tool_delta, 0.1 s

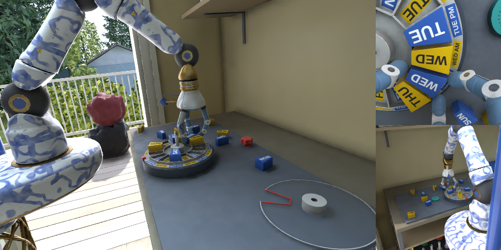R -5 243 700, -1 100 2, 60 -1 80, 45, tips 0 -50 147, 18 11 147, -18 11 146. Base. Camera 318, -3 29 96, 100 10 0

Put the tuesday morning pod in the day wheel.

R500500500500500500502t500498500i500500500m500501499 B500500500
